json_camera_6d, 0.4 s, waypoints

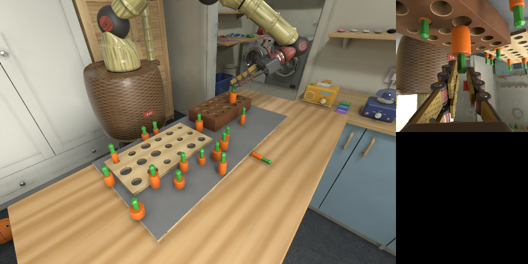R 169 -212 776, -85 49 21, 12 56 -82, 14. Camera 419, -2 -83 -55
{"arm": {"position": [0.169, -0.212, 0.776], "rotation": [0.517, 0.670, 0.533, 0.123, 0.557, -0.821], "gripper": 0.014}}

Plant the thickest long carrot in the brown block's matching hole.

{"arm": {"position": [0.171, -0.205, 0.777], "rotation": [0.516, 0.671, 0.532, 0.124, 0.557, -0.822], "gripper": 0.000}}
